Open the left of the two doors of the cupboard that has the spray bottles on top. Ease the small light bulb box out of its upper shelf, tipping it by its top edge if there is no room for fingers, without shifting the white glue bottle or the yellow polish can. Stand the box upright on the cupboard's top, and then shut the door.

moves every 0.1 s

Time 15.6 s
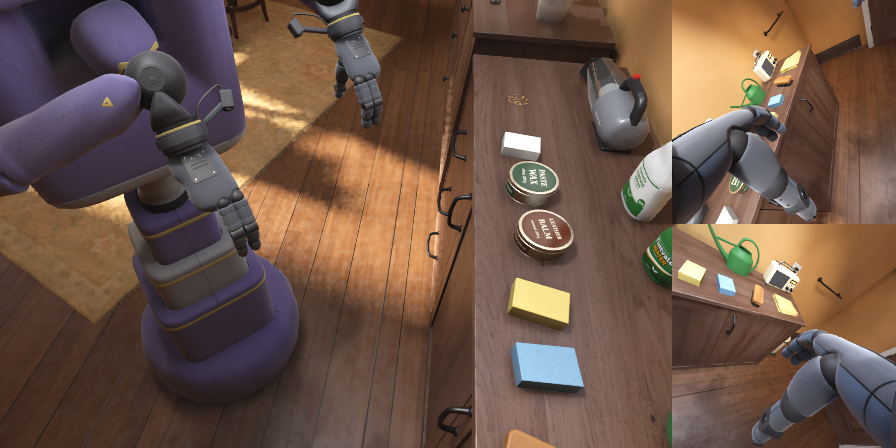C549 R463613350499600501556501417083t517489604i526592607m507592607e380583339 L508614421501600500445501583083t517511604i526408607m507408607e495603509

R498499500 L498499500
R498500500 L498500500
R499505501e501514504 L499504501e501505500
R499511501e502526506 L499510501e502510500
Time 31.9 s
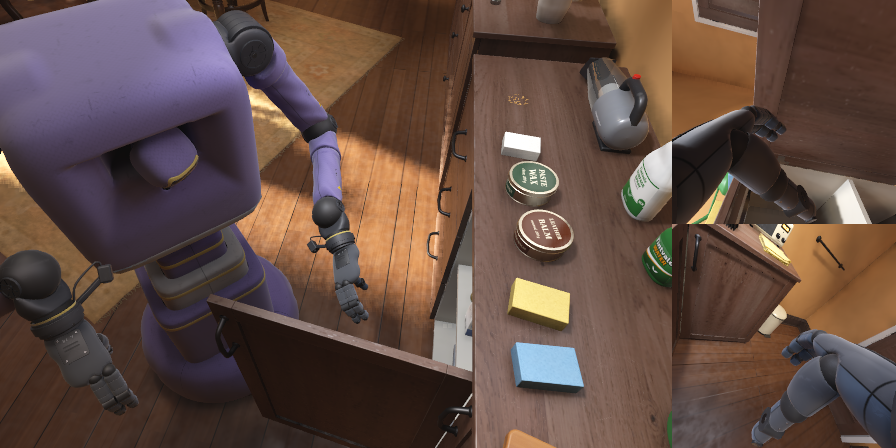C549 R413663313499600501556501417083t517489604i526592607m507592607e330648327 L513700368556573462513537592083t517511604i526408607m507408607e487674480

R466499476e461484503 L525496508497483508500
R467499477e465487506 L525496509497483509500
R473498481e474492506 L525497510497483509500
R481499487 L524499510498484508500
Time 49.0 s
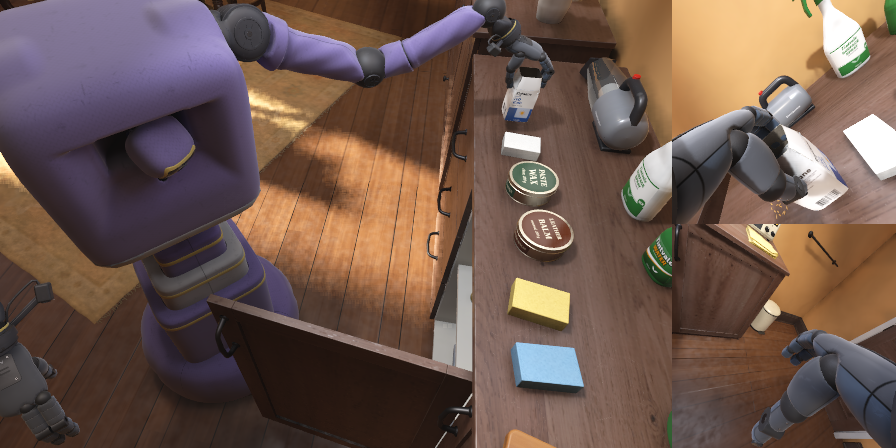C549 R397658302499600500556501417083t517489604i526592607m507592607e318646335 L614645487517599498402517511055t517493606i526422607m507422607e517634488

L499520500
L498517500
L498511500
L498504500
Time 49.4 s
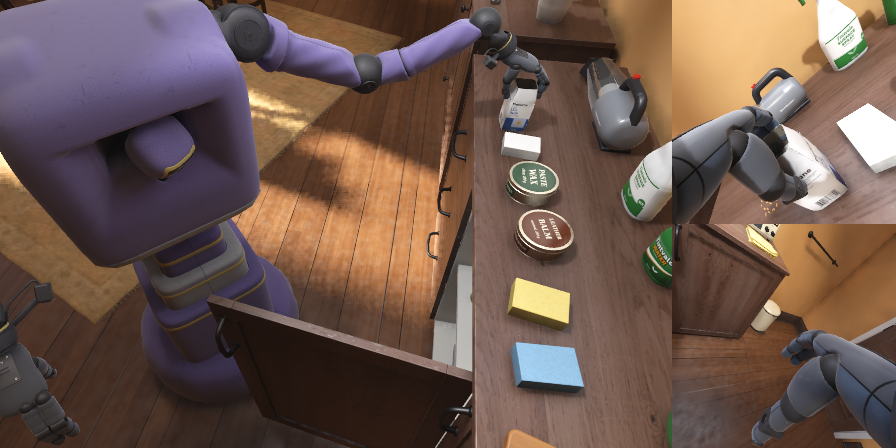C549 R397658302499600500556501417083t517489604i526592607m507592607e318646335 L614651487518598498402518511055t517493606i526423607m507423607e516638487

hold
L499501501
hold
Li500510499m500505500
Lt501493500i500505500m500502500
Lt500501500i500499500m500499500
Lt500502500i500498500m500498500
Lt500504500i500496500m500496500
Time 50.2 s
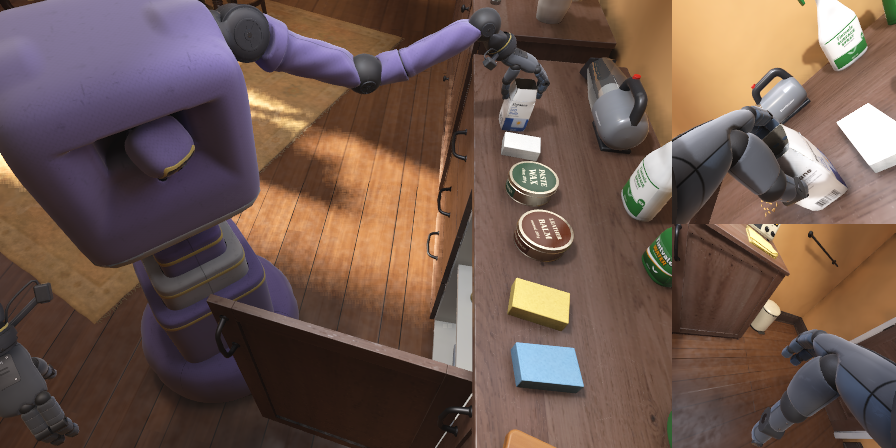C549 R397658302499600500556501417083t517489604i526592607m507592607e318646335 L614651487518598498402518511059t517495606i526421607m507421607e515638487

Lt500513499i500488500m500488500
Lt500514499i500487500m500488500
Lt500510499i500493500m500494500
Lt500503500i500499500
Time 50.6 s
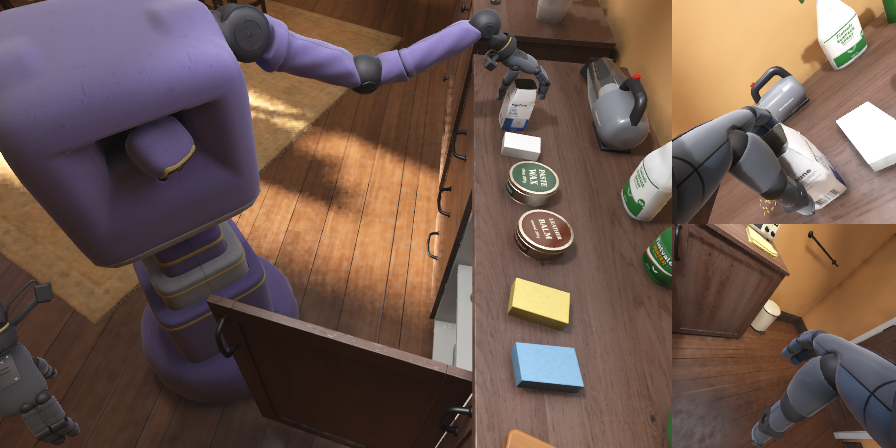C549 R397658302499600500556501417083t517489604i526592607m507592607e318646335 L614652487517598498402517511083t517509605i526410607m507410607e515638487

L499493500t500502500i500498500m500498500
L499485500
L499476500
L498470501
